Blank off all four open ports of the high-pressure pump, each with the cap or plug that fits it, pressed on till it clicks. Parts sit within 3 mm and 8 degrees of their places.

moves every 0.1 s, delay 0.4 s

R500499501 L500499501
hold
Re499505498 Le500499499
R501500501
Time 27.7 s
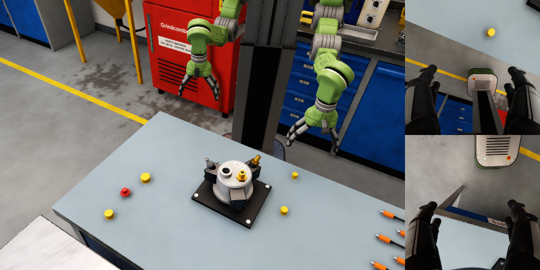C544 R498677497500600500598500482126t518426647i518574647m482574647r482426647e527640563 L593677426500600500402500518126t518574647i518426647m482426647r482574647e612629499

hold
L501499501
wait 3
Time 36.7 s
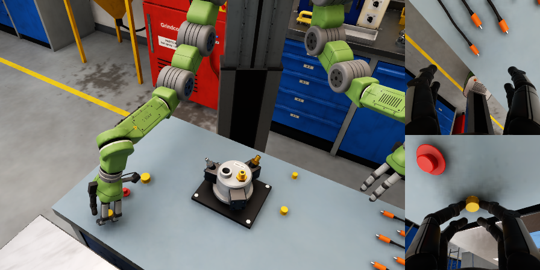C544 R429693368472594481556500417021t518481647i518519647m482516646r482483646e480634450 L637676381500600500405500468126t518574647i518426647m482426647r482574647e618630455

R513482503r500503499
R523475505
R536472508
R546471509
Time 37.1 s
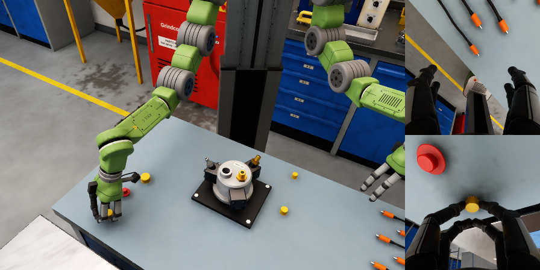C544 R429692368472594481556500417019t518482646i518518646m482506642r482492642e481634450 L637676381500600500405500468126t518574647i518426647m482426647r482574647e618630455

R553472510
R556473511
R557474511
R557475511
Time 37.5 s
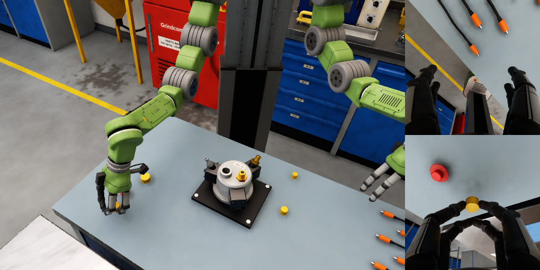C544 R438683370472594480556499417019t518482646i518518646m482506643r482493643e485636453 L637676381500600500405500468126t518574647i518426647m482426647r482574647e618630455

R557477511
R558478511
R558478511
R559478511
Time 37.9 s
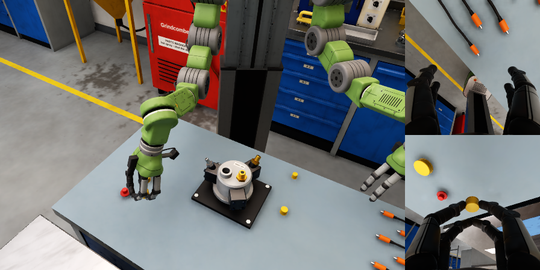C544 R460672374471594480556499417019t518482646i518518646m482506643r482493643e495639457 L637676381500600500405500468126t518574647i518426647m482426647r482574647e618630455

R559478511
R558479511
R557480511
R555481511
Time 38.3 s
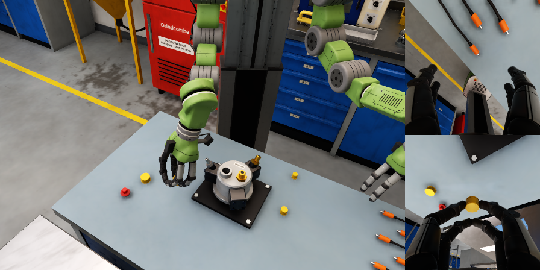C544 R484663378471594480556499417019t518482646i518518646m482506643r482493643e505637460 L637676381500600500405500468126t518574647i518426647m482426647r482574647e618630454

R548484510
R539488508
R526494506
R516498504
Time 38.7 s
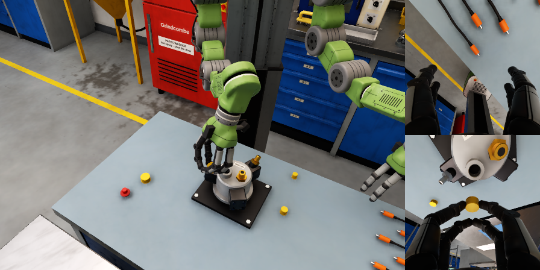C544 R507654382471594480556499417019t518482646i518518646m482506643r482493643e514633461 L637677381500600500405500468126t518574647i518426647m482426647r482574647e618630454

hold
hold
R499499502
hold
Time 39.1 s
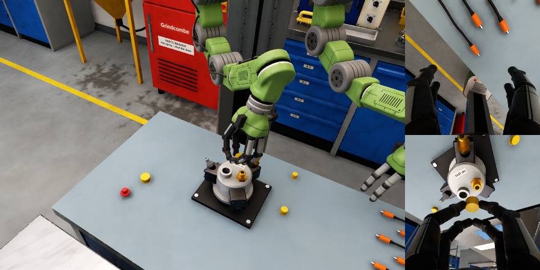C544 R524649385471594480556500417019t518482646i518518646m482506643r482493643e520627462 L637677381500600500405500468126t518574647i518426647m482426647r482574647e618630454

hold
R499500501
hold
hold
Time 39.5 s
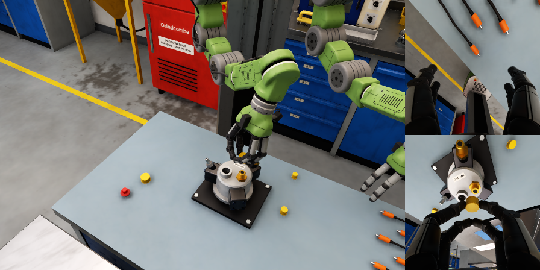C544 R526649385472594481556500417019t518482646i518518646m482506643r482493643e521627462 L637677381500600500405500468126t518574647i518426647m482426647r482574647e618630454

hold
hold
hold
R498499502
hold
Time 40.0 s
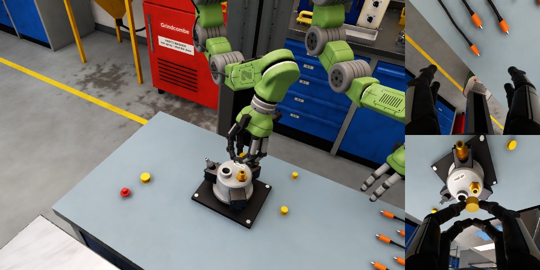C544 R526650385472594481556500417019t518482646i518518646m482506643r482493643e521627462 L637677381500600500405500468126t518574647i518426647m482426647r482574647e618630455

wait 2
R499504499
R500509498
R500510498
R499508498e500504498
R499512498e499504501
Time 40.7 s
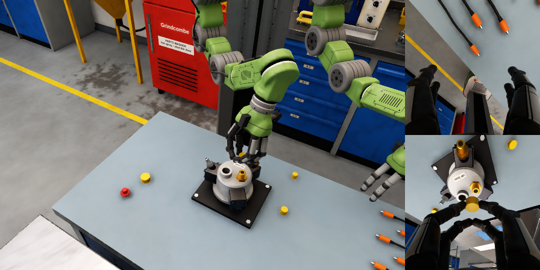C544 R526649385472594481556500417019t518482646i518518646m482506643r482493643e521627462 L637677381500600500405500468126t518574647i518426647m482426647r482574647e618630454

R499518498e499506502
R500517499
R500512500
R500508501
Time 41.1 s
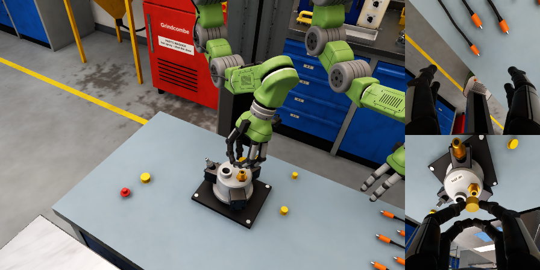C544 R526653384472594481556500417019t518482646i518518646m482506643r482493643e521629461 L637677381500600500405500468126t518574647i518426647m482426647r482574647e618630454

R499508502
R499507502
R499506501
R499503501
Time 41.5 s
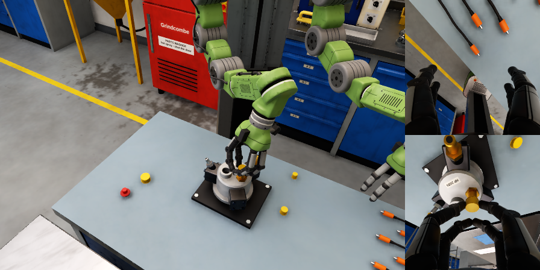C544 R526660383472594481556500417019t518482646i518518646m482506643r482493643e521632462 L637676381500600500405500468126t518574647i518426647m482426647r482574647e618630455

hold
hold
R499501501t500517493i500475489m500488494r500512494
R499502500t500526487i500464480m500477485r500523486
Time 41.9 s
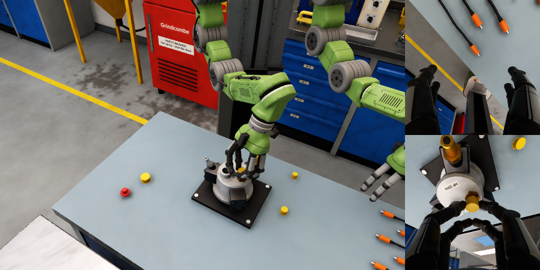C544 R526663383472594481556500417019t518483646i518518646m482506643r482493643e521634462 L637677381500600500405500468126t518574647i518426647m482426647r482574647e618630455

R499503500t500528486i500462478m500476484r500525485
R499505501t500529485i500461478m500476484r500525484
R499506501i500462478 L499499501
R498508500
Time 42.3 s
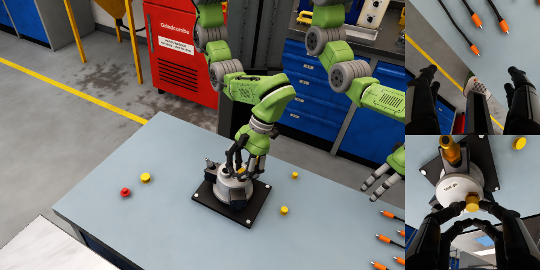C544 R526664383472594481556500417019t518483646i518518646m482505642r482493642e521634462 L637677381500600500405500468126t518574647i518426647m482426647r482574647e618630454

R498509500
R498509500
hold
R498508500
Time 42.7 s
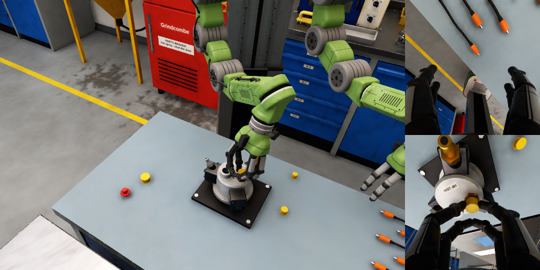C544 R526664383472594480556499417017t518483646i518517646m482504642r482494642e521635462 L637676381500600500405500468126t518574647i518426647m482426647r482574647e618630454

R498504500
R498500500
R498496500
R498494500
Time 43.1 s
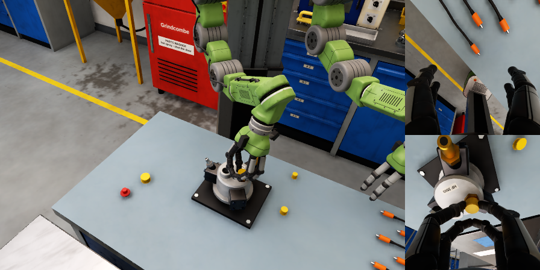C544 R526665383472594480556499417017t518483646i518516645m482504642r482494642e521635462 L637676382500600500405500468126t518574647i518426647m482426647r482574647e618630454

R498494500
hold
hold
R499497500
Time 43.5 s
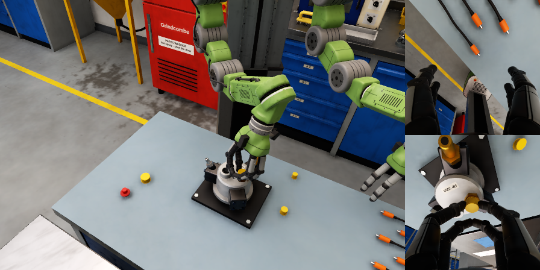C544 R526664383472594481556500417017t519483646i518516646m482504642r482494642e521635462 L637677381500600500405500468126t518574647i518426647m482426647r482574647e618630454

R499500500t500522490i500469484m500481489r500519489
Rt500508497i500489496m500493497r500507497
R498500500t500499500i500501500m500501500r500499500
Rt500499500i500501500m500501500
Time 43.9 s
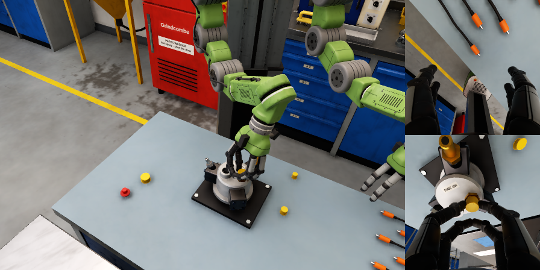C544 R526664383472594481556500417017t519483646i518517646m482504642r482494642e521634462 L637676381500600500405500468126t518574647i518426647m482426647r482574647e618630455

Rt500499500i500502500m500501500r500499500
Rt500499500i500502500m500502500r500498500
Rt500495500i500505500m500508501r500492501
Rt500492500i500506500m500514503r500487503
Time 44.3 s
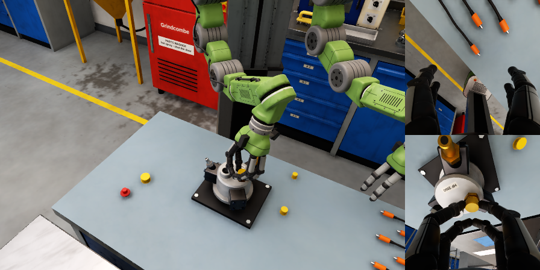C544 R526664383472594481556500417021t519481646i518518646m482506642r482492642e521635462 L637676381500600500405500468126t518574647i518426647m482426647r482574647e618630455

Rm500515503r500487503
Rt499498500m500512503r500490503
R500498502
R498494502m500504501r500496501
R495490502t500499500i500502500m500503500r500497500
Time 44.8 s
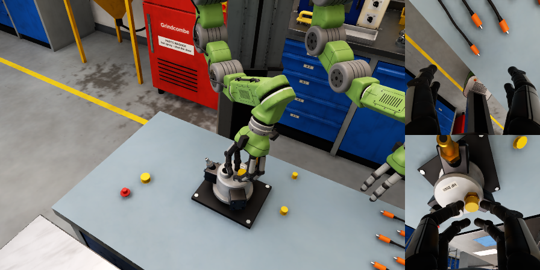C544 R526664382472594481556500417030t519476647i518523646m482513643r482486643e521635462 L637676381500600500405500468126t518574647i518426647m482426647r482574647e618630455

R484486502t500499500m500503500r500497500
R472485502
R458488503500498500500
R447494504500496500500
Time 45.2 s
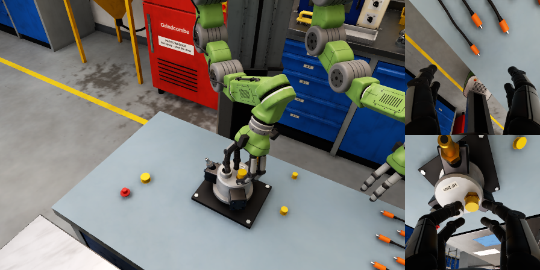C544 R526663383472594481556500417035t518474647i518525646m482524646r482476646e521635462 L637676381500600500405500468126t518574647i518426647m482426647r482574647e618630455

R440500505500495500500
R438503504500495500500
R439507504500494500500
R439511505500494501500
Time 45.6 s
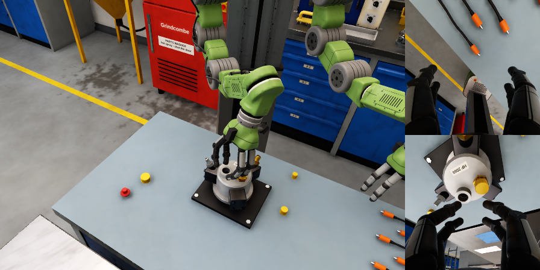C544 R516658383472594480557500418038t518473647i518527646m482527646r482473646e516633463 L637677381500600500405500468126t518574647i518426647m482426647r482574647e618630455

R439514505500494501500
R440515504500494501500
R441517504500494501500
R442519505499495501500e480505503
